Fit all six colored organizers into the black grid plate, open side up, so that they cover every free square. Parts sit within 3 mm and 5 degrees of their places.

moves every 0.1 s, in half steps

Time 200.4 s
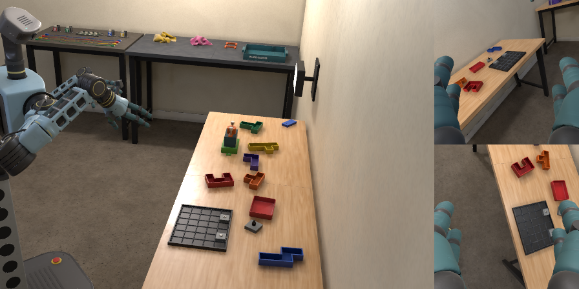C526 R437662613544574551589473463111t519434631i519566631m481566631r481434631e366659537 L390678715558509419422534448112t519566631i519434631m481434631r481566631e297713738

R497498500 L497500500
B502498498
B507494492
B514488484
L504500499 B521482476
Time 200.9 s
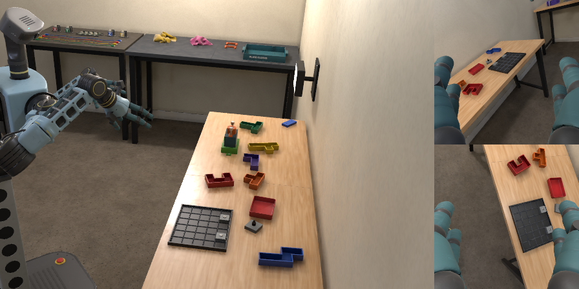C526 R440661609546574549587472460111t519434631i519566631m481566631r481434631e368659536 L397678713555509417420534450112t519566631i519434631m481434631r481566631e302713739

B528475468
B534470461
B539465455
B543461450
B546457446
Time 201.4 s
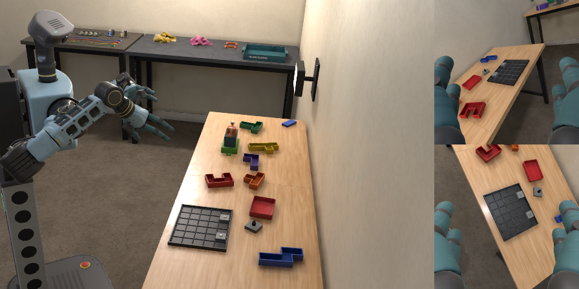C526 R461661587553574541580472446111t519434631i519566631m481566631r481434631e376659527 L435678696541509409413534464112t519566631i519434631m481434631r481566631e342713738

B549455443
B551453441
B551452440
B551452440
B550453441
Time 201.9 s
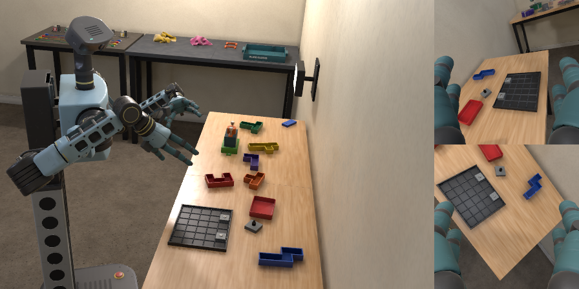C526 R482662551561574529566473430111t519434631i519566631m481566631r481434631e386659512 L481678664520509402407533484112t519566631i519434631m481434631r481566631e399713725

B548455443
B545458447
B542462451
B537467457
B532472463
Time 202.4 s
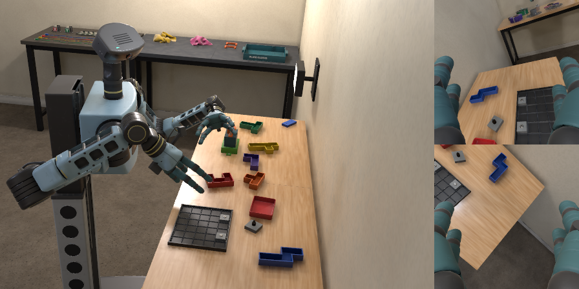C526 R494662519565574517552473419111t519434631i519566631m481566631r481434631e392659498 L513679630502509400406533501112t519566631i519434631m481434631r481566631e445713704

B526477470
B519483478
B512489486
B506495494
hold
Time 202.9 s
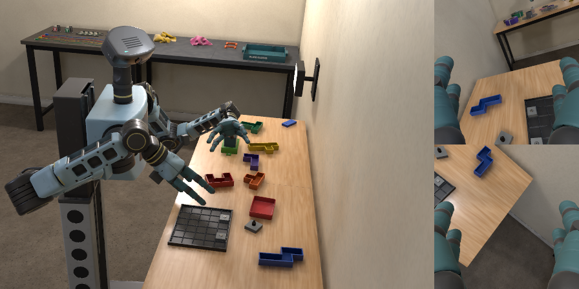C526 R496662508566574513547473416111t519434631i519566631m481566631r481434631e393659492 L521678618496509400406534507112t519566631i519434631m481434631r481566631e461713694

hold
hold
hold
hold
hold
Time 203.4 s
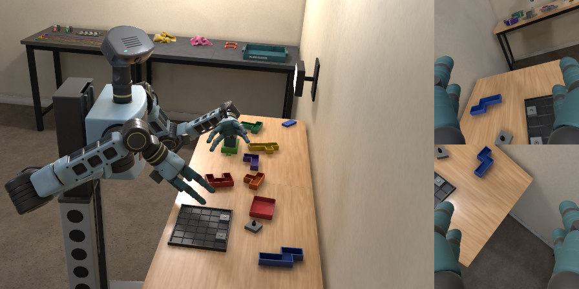C526 R496662508566574513547473416111t519434631i519566631m481566631r481434631e394659492 L521678618496509400406533507112t519566631i519434631m481434631r481566631e461713694

hold
R504506502500502500500t500504500i500496500m500496500r500504500 L499504511504498499500t500495500i500505500m500505500r500495500
R516516499501504501500t500512500i500488500m500488500r500512500 L502510523510498499500t500488500i500512500m500512500r500488500
R537532496506508503500 L508522544523496498500t500488500i500512500m500512500r500488500
R557548497510512505500t500511500i500489500m500489500r500511500 L516534564533492497500t500489500i500511500m500511500r500489500
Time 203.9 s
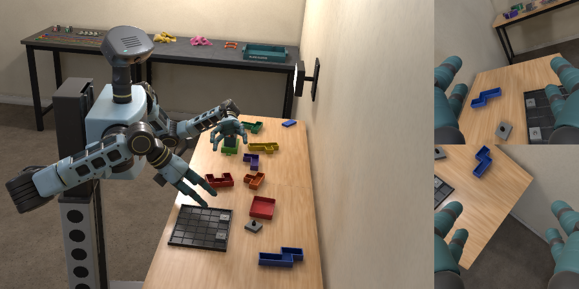C526 R499665508566574513545475415094t519445631i519555632m481555632r481445632e395658491 L522681622498516401406534508094t519555631i519445631m481445631r481555631e461712696

R579568501511518506500t500511499i500490499m500490499r500510499 L523550590547488495500t500489500i500511500m500511500r500489500
R597584509512522508500t500511500i500489500m500489500r500511500 L528562610557484494500t500489500i500511500m500511500r500489500
R608596520514526509500t500511500i500489500m500489500r500511500 L528570626565482494500t500489500i500511500m500511500r500489500
R616602532515526508500t500512500i500488500m500488500r500512500 L531572634570480493500t500489500i500511500m500511500r500489500
R614606545515526508500t500512500i500489500m500489500r500511500 L532574636571478492500t500489500i500511500m500511500r500489500
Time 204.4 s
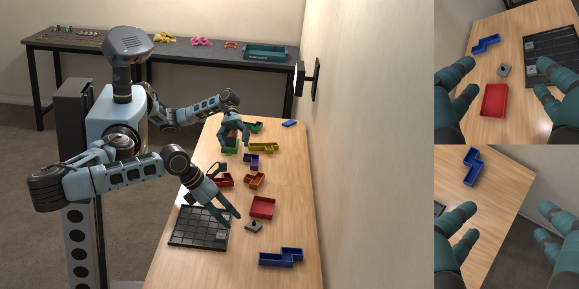C526 R520682510563577510533486407062t519462631i519540631m481540631r481460631e411650482 L529695645510553416407535510063t519538631i519459631m481459631r481541631e459703709

R611608556514526506500t500512500i500489500m500489500r500511500 L532576636571478489500t500488500i500511500m500511500r500489500
R605608567514526506500t500512500i500488500m500488500r500512500 L532576636571476489500t500488500i500512500m500512500r500488500
R600608577515524505500t500512500i500488500m500488500r500512500 L529578636571476486500t500488500i500512500m500512500r500488500
R592608586514524503500t500512500i500488500m500488500r500512500 L529580636570474485500t500487500i500512500m500512500r500488500
R586608594513524505500t500508500i500487500m500487500r500513500 L531580634570474485500t500492500i500513500m500513500r500487500
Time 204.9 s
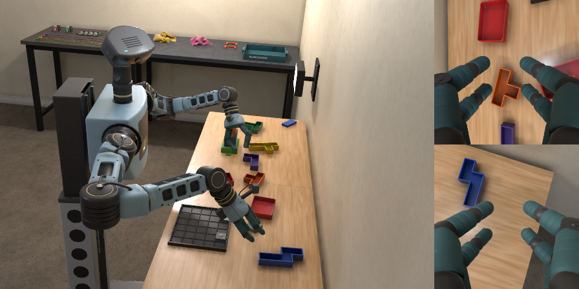C526 R541704523560580508517497402028t519480631i519524631m481524631r481476631e441656477 L537711673528583453408538512028t519520632i519476632m481476632r481524632e453693720

R578608603513524505500t500505500i500489500m500489500r500508500e646570535 L531580634570472482500t500494500i500508500m500508500r500492500
R570606606513524505500t500504500i500494500m500494500r500506500e637570549 L531580634569472480500t500496500i500506500m500506500r500494500
R562604609511522503500t500504499i500496498m500496498r500505498e625568559 L530580630566474477500t500496498i500505498m500505498r500495498
R552600610508520503500t500510497i500487495m500487495r500514495 L528576626563474477500t500491496i500513495m500513495r500487495
R541590601508518503500t500501500i500499500m500499500r500502500 L525570610556478478500t500500499i500502500m500502500r500498500
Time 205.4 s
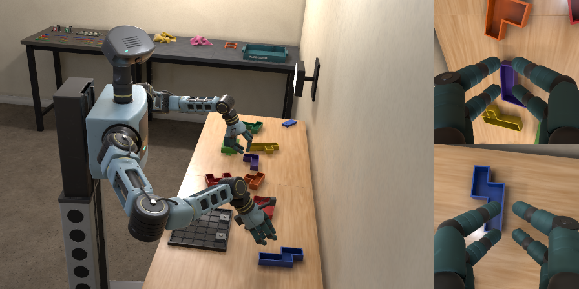C526 R555726544558582505502505400006t519489630i519511629m481511629r481489629e468670485 L545727700545589500412545514007t519511629i519488629m481488629r481512629e447688724

R529576588507514502500t500498501i500501501 L521558594549480480500t500502501
R520554566506512500500 L515544567536486483500
R511538544 L508530544525490488500
R505520526503504500500 L505516523
L500508508507498496500
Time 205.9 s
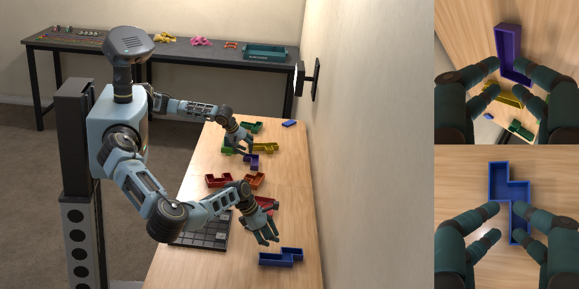C526 R559735555557582504495508400013t519485631i519515631m481515631r481485631e479678494 L548735713552583521415550517013t519515631i519485631m481485631r481515631e446689723

hold
hold
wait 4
R497498497
hold
hold
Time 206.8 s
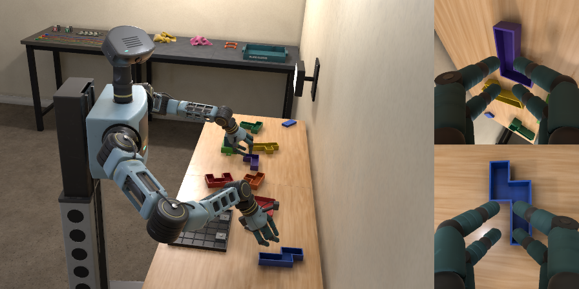C526 R559735555557582504495508400013t519485631i519515631m481515631r481485631e479678495 L548735713553582522415550517013t519515631i519485631m481485631r481515631e445690723

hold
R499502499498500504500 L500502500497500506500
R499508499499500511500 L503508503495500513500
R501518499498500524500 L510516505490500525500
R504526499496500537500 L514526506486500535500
